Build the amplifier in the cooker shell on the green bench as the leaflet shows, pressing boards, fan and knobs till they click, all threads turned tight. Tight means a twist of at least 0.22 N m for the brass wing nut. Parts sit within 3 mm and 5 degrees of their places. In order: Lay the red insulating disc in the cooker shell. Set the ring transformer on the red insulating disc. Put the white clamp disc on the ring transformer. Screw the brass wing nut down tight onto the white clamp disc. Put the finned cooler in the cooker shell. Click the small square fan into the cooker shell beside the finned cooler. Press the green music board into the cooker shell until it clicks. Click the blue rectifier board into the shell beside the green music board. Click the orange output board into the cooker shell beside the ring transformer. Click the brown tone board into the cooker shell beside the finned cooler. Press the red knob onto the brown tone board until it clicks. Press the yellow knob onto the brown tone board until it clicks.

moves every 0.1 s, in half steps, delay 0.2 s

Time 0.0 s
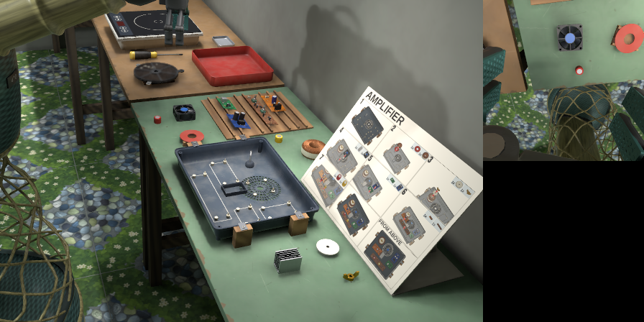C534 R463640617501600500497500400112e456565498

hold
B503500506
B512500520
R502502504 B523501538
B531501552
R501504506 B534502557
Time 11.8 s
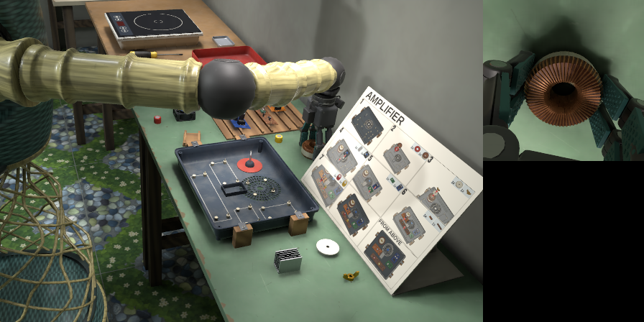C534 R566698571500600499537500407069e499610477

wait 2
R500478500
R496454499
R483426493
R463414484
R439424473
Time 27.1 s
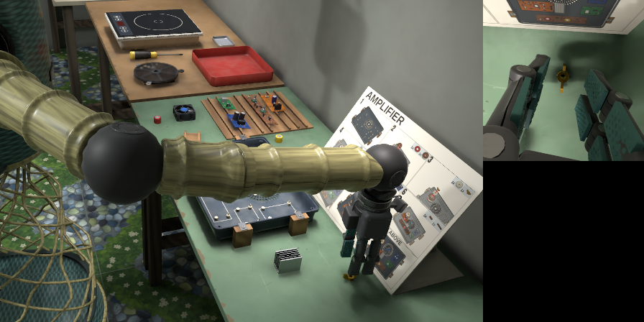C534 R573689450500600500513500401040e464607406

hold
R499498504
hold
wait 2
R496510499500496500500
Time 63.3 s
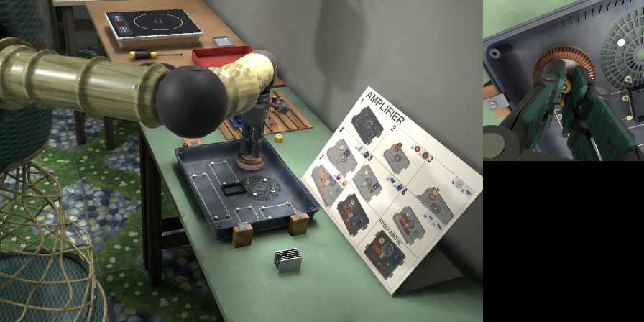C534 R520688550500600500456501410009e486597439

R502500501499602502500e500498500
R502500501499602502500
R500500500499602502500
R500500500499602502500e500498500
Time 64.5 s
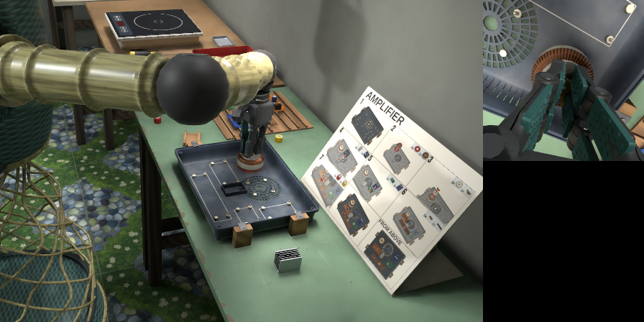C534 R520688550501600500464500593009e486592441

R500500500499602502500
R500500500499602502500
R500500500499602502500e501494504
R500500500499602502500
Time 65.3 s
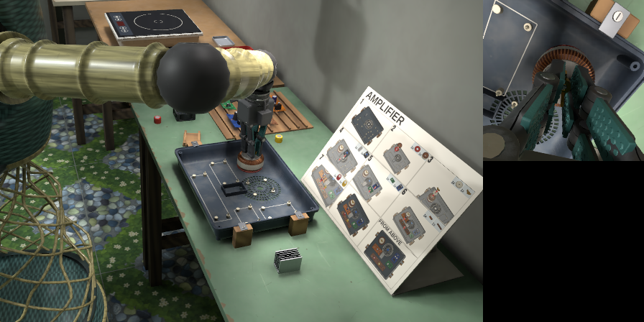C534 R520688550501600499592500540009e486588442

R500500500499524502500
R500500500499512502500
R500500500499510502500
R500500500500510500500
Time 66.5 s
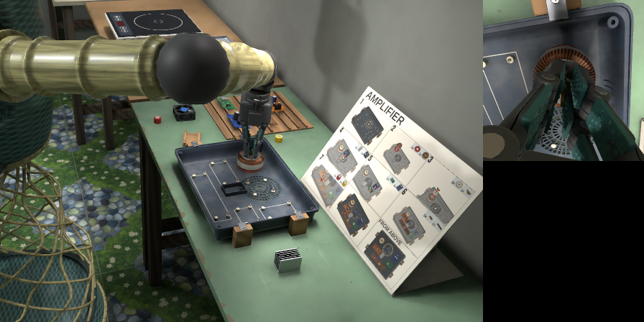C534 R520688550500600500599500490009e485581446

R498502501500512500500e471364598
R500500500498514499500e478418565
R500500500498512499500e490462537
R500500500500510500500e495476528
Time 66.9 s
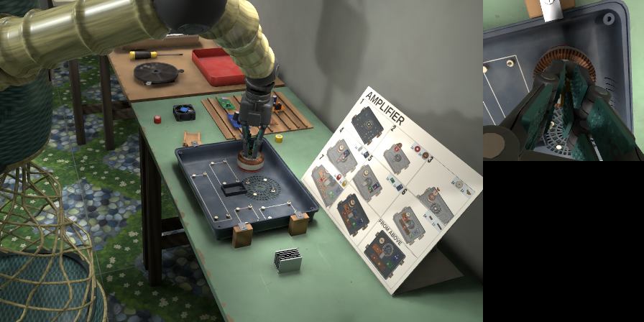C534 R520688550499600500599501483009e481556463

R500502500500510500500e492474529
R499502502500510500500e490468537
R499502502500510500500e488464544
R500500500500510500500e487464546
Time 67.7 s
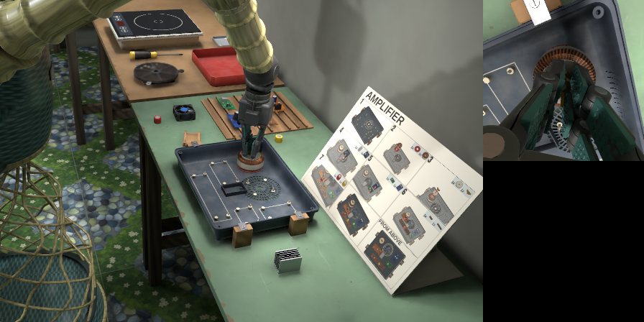C534 R520688550499600500595501468009e477543479

hold
hold
hold
R500500500500498500536
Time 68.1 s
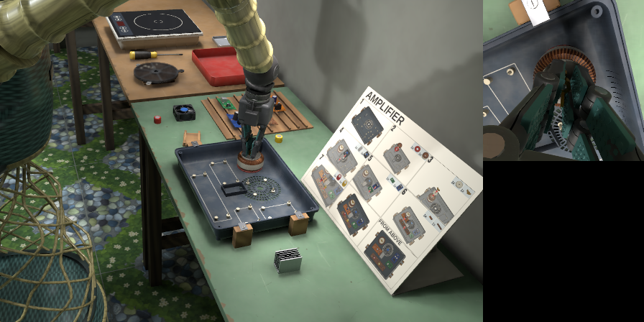C534 R520688550499600500595501470009e477544477

Re498496506
R500500500500490500500e496490514
R500498500500458500500e499498502
R499498502500426500500
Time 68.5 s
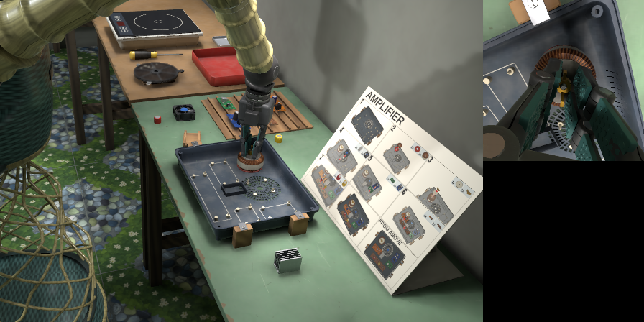C534 R520688550499600500596501471038e477543478

R500500500500408500500
R501502498500398500500
R498502499502392501500
R499500502502392499500
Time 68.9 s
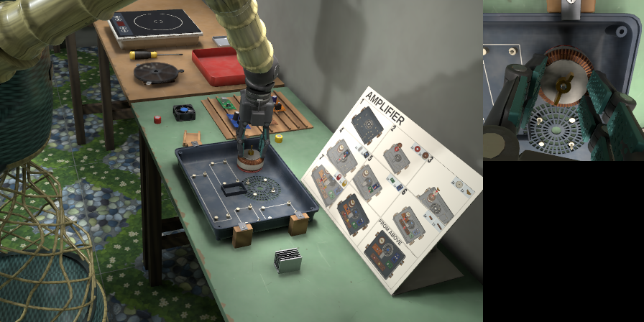C534 R520688550499600499593501537046e479550470

R500500500501392498500
R500498500500392500500
R499500502500390500500
R500500500501390498500
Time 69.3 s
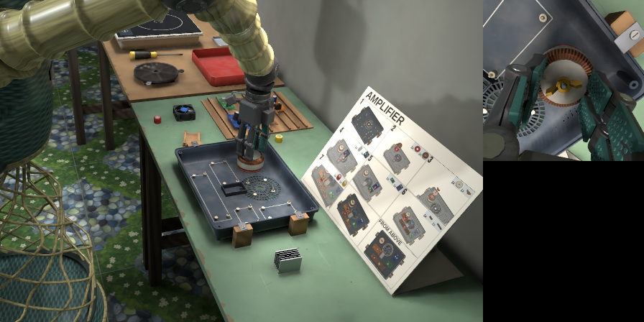C534 R520688550500600499546501589046e482558461

R498500499500392500500
R499498502502396501500
R499500502502396501500
R500500500500396500500
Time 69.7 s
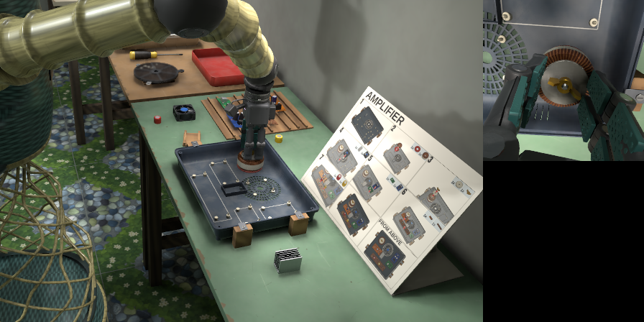C534 R520687550500600499457501591046e483566455

R500500500501418498460
R499500502500460500460
R498500501500492500460
R500500500
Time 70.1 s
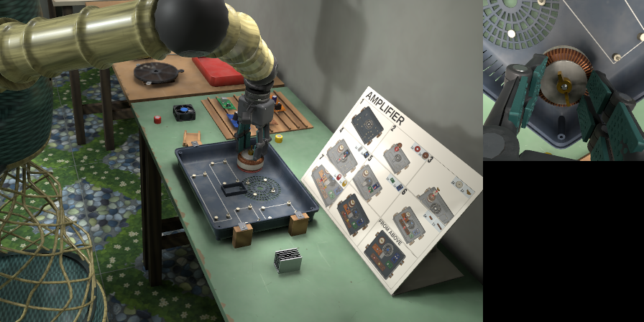C534 R520687550501600500416501554029e484570452

R500500500500500500500
hold
hold
hold
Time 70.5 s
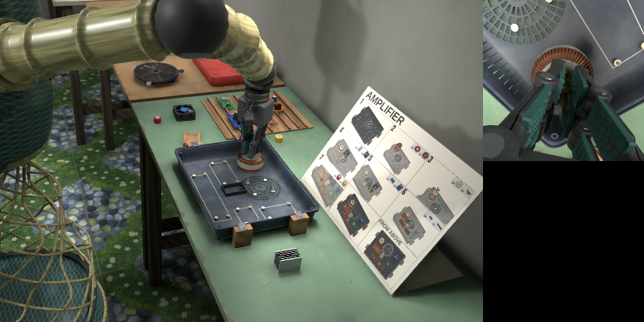C534 R520688550501600499415501552010e484570452

hold
R500500500500504500500
R500500500500510500500
R500500500500516500500
R500500500500514500500
hold
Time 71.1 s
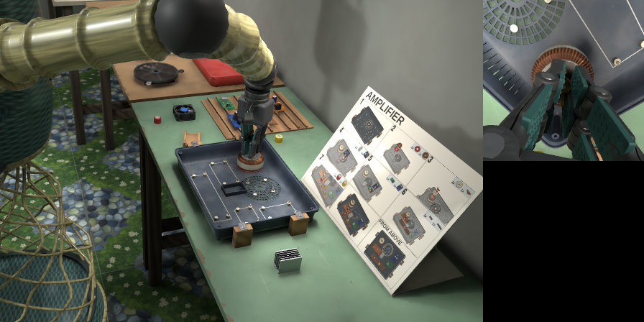C534 R520688550500600499417501556010e484569453

hold
R500500500500504500531
hold
hold
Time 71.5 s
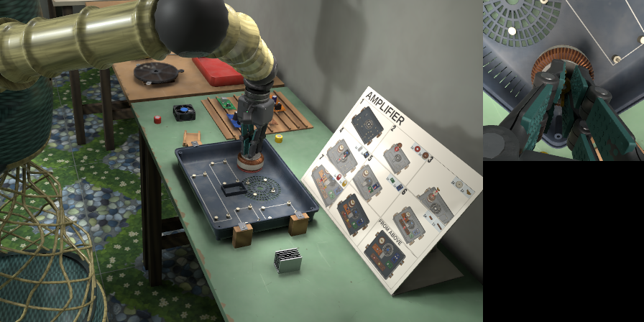C534 R520688550500600499419501558012e484569453

hold
hold
hold
hold
hold
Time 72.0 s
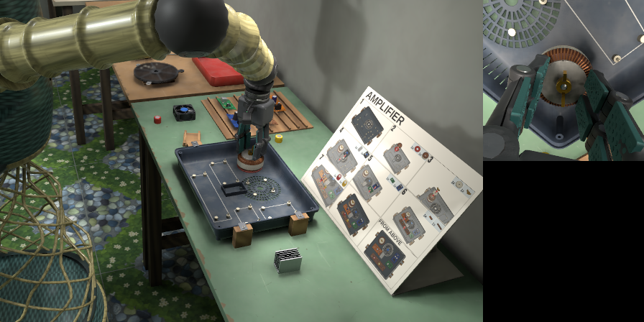C534 R520688550500600499419501559041e484569453

R498498501
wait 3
R499478496
R502458484500502500500
R510458449500508500500
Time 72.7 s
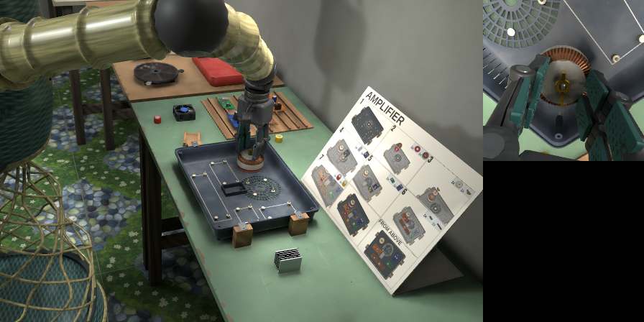C534 R520686550500600499419501559041e483568452

R518474412500514500500
R526488389500520500500
R528498381499522502511
R529500379500524500500
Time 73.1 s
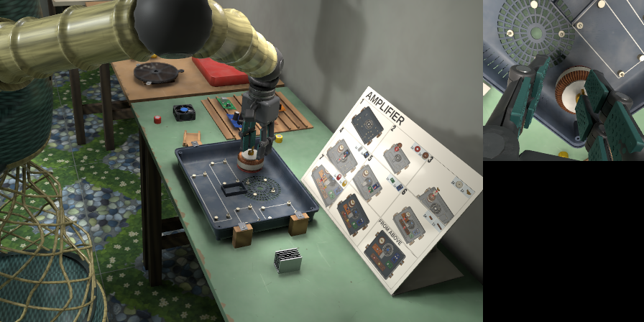C534 R524679529500600500427500569041e475567437

R527500379500526500500
R527500379500528500500
R529500379498528501500
R529500379498528501500
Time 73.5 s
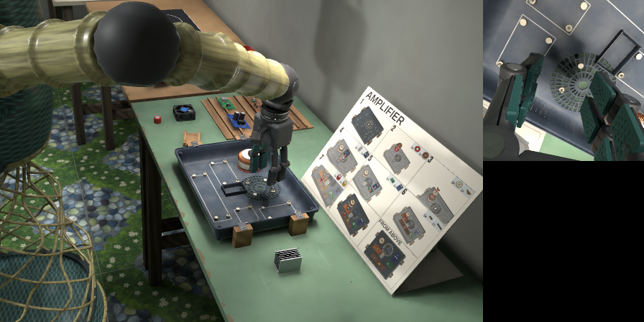C534 R530680506500600501440500580052e465570418

R529498379498528499500
R529498379498526499500e451530437
R528498381500522500500e455532444
R529502388500520500500e460526456
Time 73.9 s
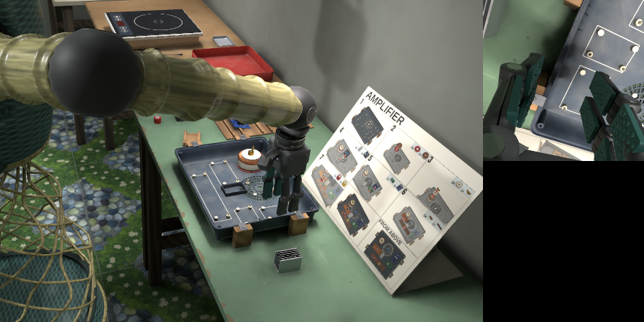C534 R536679479500600500458500591052e454576404

R524506403498516499500e468522466
R516516434498510499500
R509524465498506499500
R504518486
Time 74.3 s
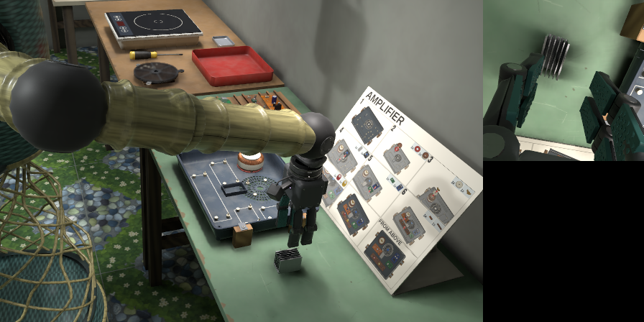C534 R541681458499600501469499595052e447581396

R501504498
hold
hold
hold
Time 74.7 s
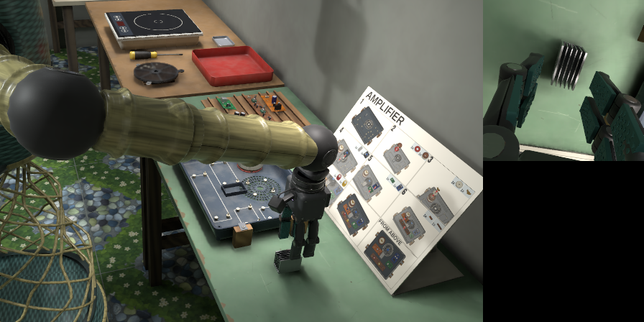C534 R541684456500600500470499595052e447582396

hold
hold
R499498504
hold
hold
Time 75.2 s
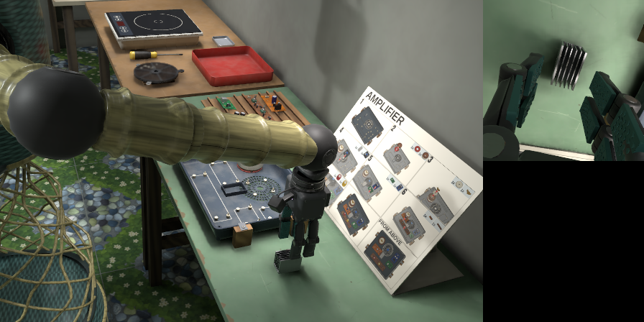C534 R541684456500600500470500595052e447582396

hold
R490510499
R482524499
R486536498
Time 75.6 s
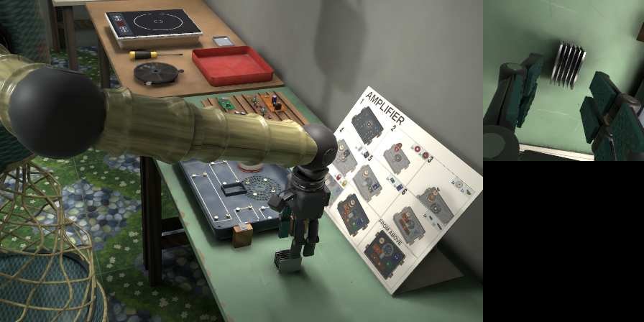C534 R541685456500600500470500595052e447582396

R494542500
R498538501
R499526502
hold
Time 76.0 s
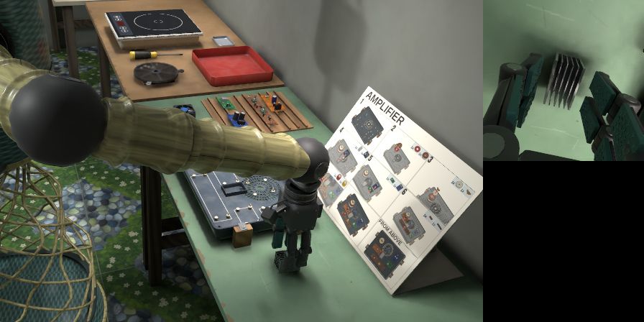C534 R539693456499600500470500595052e448585396

R499502502498500499470
hold
hold
hold
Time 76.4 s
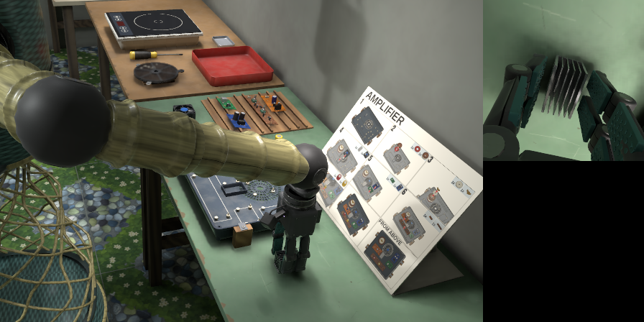C534 R539695456500600499470501595029e448585396

hold
hold
R498474501
R496448505
R487426524
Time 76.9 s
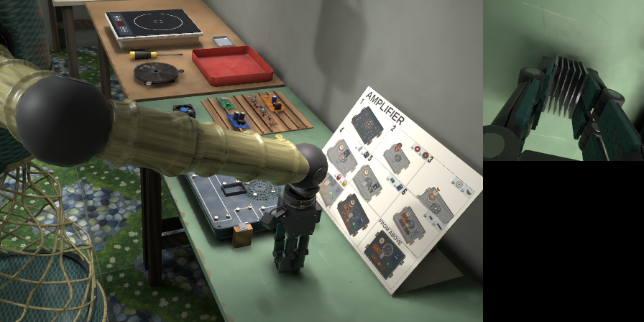C534 R539694456500600499470501595029e448585396

R478416550
R466432580500498500500
R453456603
R447482612501496502500
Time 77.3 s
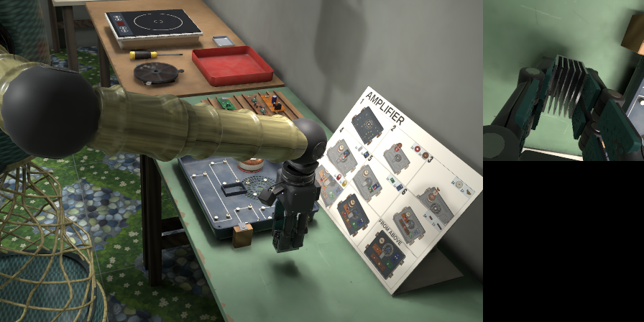C534 R534677466500600500470500595029e445578396

R447494616
R447500616502496501500
R445500618e542474551
R445504618502496501500e546476558
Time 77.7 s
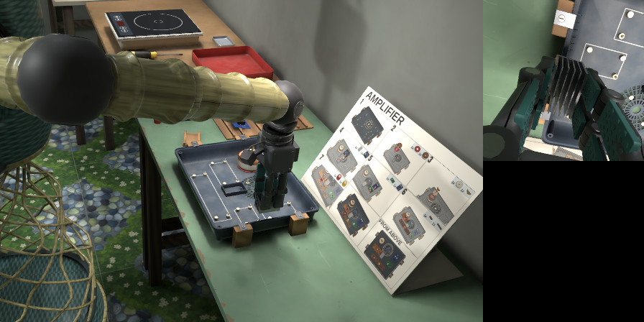C534 R524675488500600500468500595029e452570405

R449512612e549476565
R455534596502498501500e550490566
R465554575502498501500e550506559
R480558544
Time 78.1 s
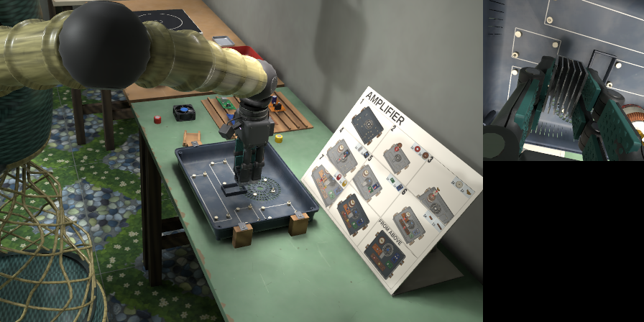C534 R513677512500600500465500594029e463566419

R493550517
R498528501
R500508500
hold
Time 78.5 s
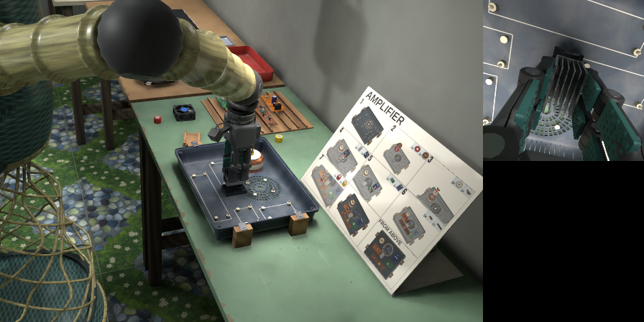C534 R510688520500600501465499593029e469568425

R499500502
hold
hold
R499500498
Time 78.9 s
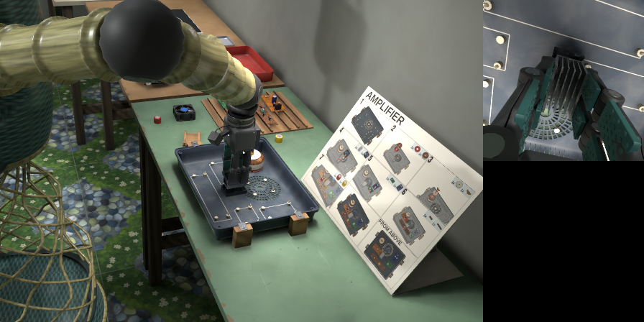C534 R510689520500600501465499593029e469568425

hold
hold
hold
hold
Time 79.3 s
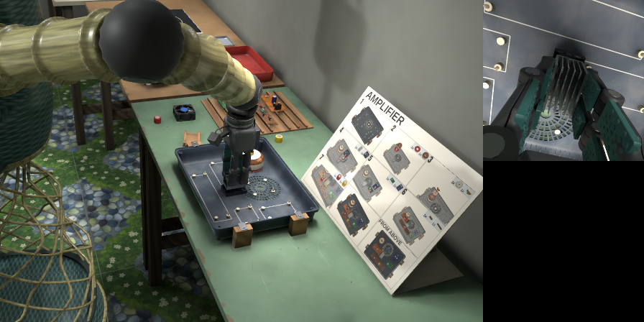C534 R509689520500600501465499593029e469569425

R499502502498498501500
R501504502
R501508502
R499508502
R498508499
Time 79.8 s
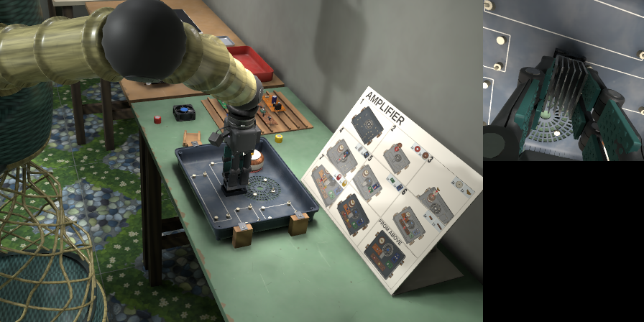C534 R510690520499600500464500593029e470569426

R500508500
R499508502
R499508502
R500508500
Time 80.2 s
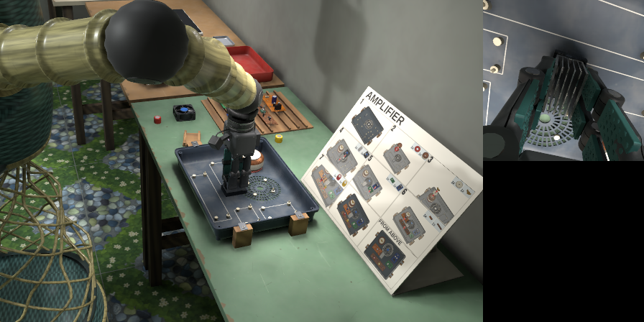C534 R510692520499600500464500593029e470570427

R500508500
R499508502
R499506502
hold
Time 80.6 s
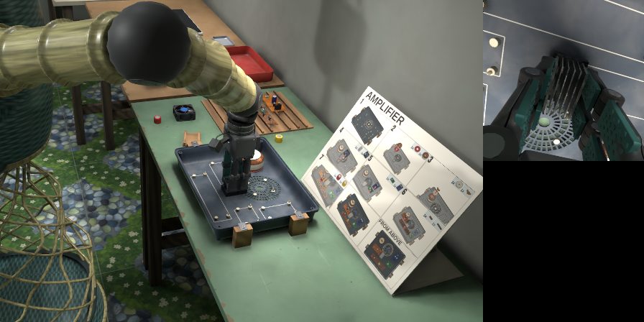C534 R510694520500600500464500593029e471570427

hold
R498502499500500500510
R498500499
hold
R500498500
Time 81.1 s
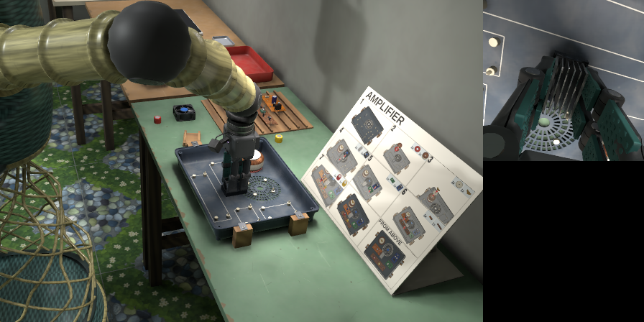C534 R510694520500600500464501593037e471570427

hold
hold
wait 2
R497476503
R495452509
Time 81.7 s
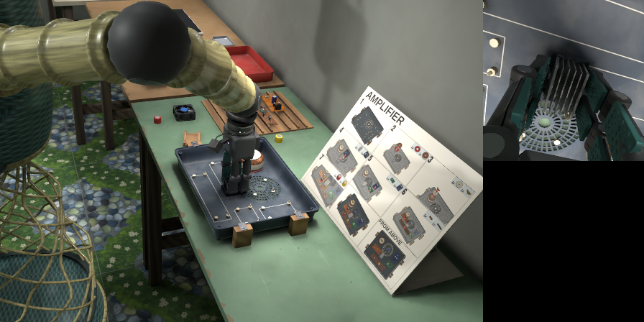C534 R510694520500600500464500593039e471570427

R487436534
R472436563
R463458591
R455482610499502502540
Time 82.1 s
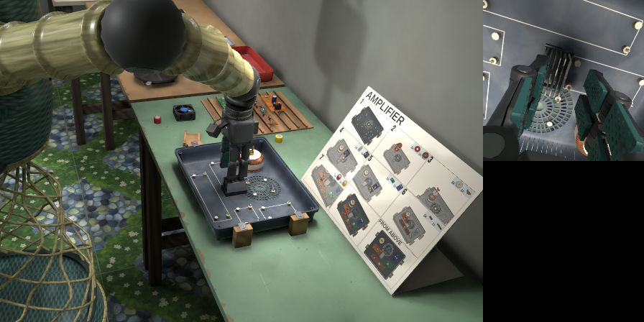C534 R507682527500600500464500593039e470563430

R452498615499502502540e543484599
R452500615502502501540
R452500613502502501522
R450500615
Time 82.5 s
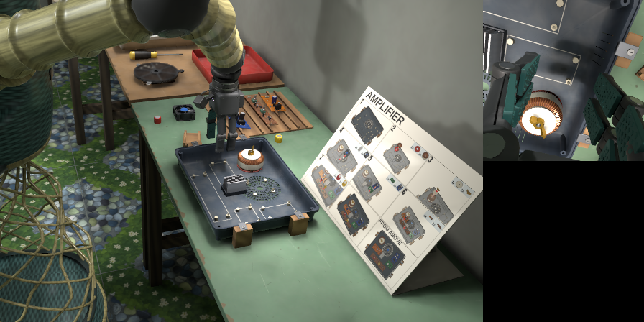C534 R495679555500600500465500594082e478558451

R451500617502502501500
R451500617
R452500615500502500500
R452500615
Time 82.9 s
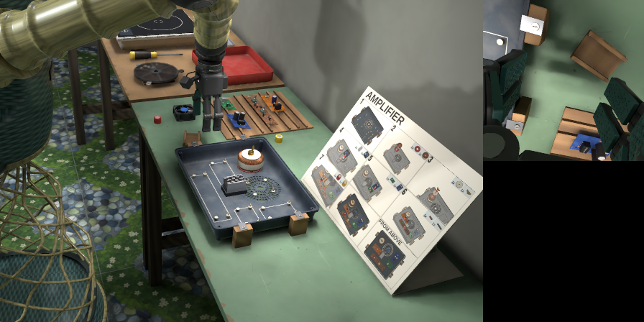C534 R486679577500600500466500594082e484555477

R452500615502502501500
R452502613
R458516602502502501500
R466530586
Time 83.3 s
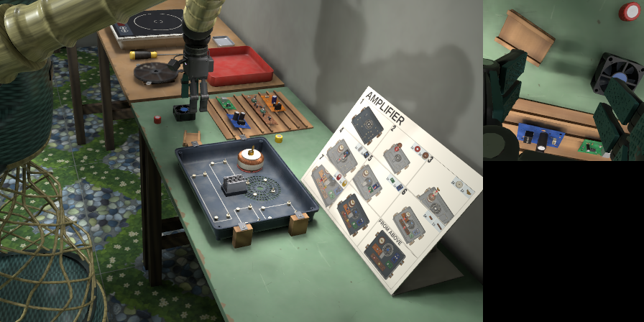C534 R475680602499600500467500595082e485555503

R479538554
R492538521
R499524502
R501508498
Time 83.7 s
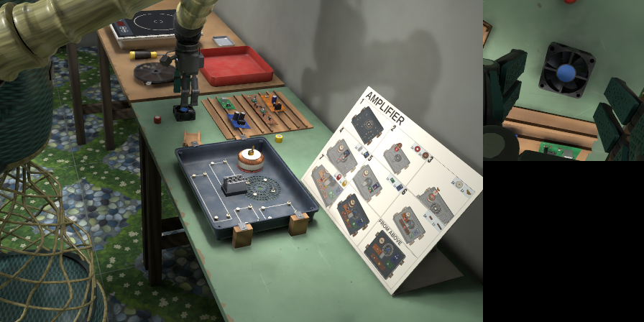C534 R470687615499600499468500595082e485560518

hold
R500500500
R500502500
R498512501
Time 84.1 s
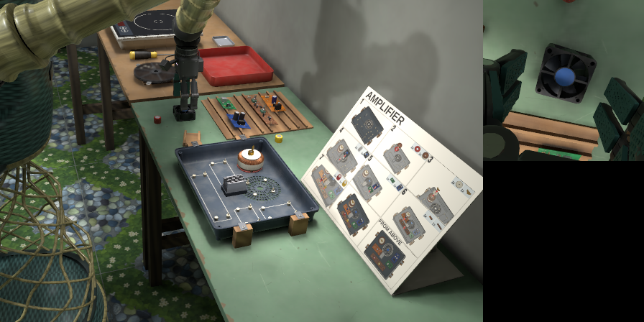C534 R470688615499600500468500595082e486560518

R498524501501500498500
R498534501
R498538499
R498532499500502500500
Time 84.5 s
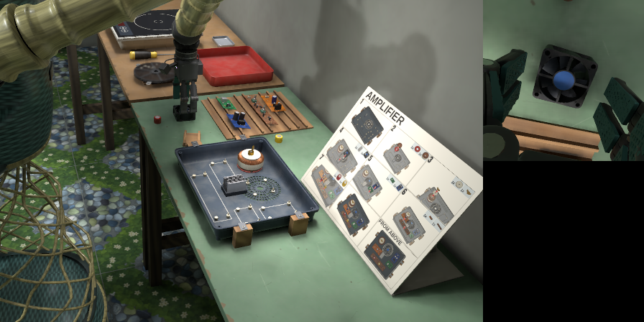C534 R470693615500600500468500595082e486563520

R500520500
R500510500
R500502500500500500463
R500500500
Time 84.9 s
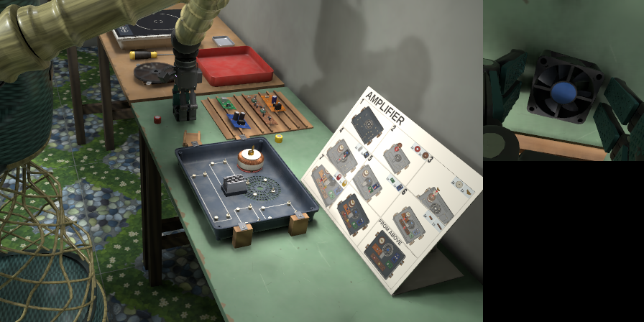C534 R469698615500600500469500595082e487565522

hold
hold
hold
hold
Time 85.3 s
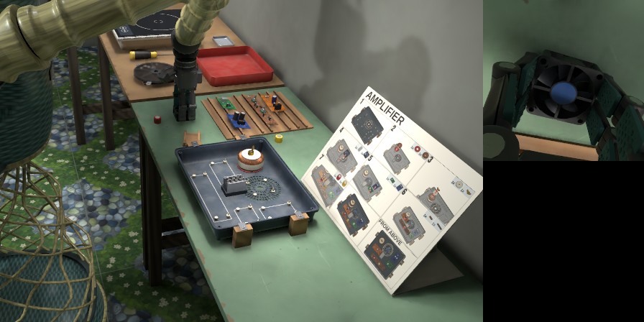C534 R469698615500600500469500595059e487565522

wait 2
R500478500
R501452496
R512428480
R523420463500498500500
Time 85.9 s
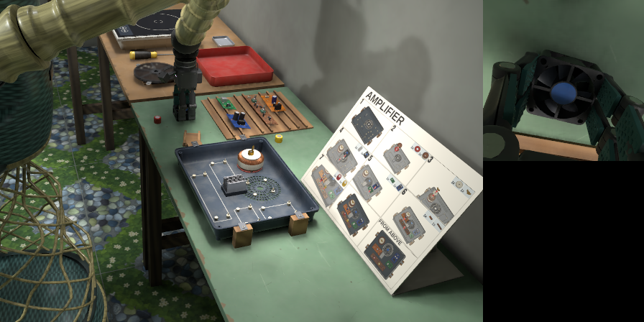C534 R470695615500600500469500595059e486562520

R541434434
R557456414
R562480401
R565494398498498499500
